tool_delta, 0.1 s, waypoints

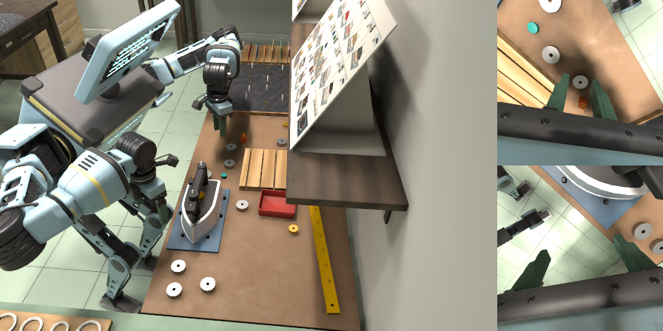R -270 752 705, -1 100 0, 75 1 -66, 97. L -105 745 1071, 0 100 0, -52 0 86, 33. Base. Camera 862, -1 65 76, 100 1 0

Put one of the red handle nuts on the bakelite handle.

R500500500500500499500 L479497510505500508507 B500500500
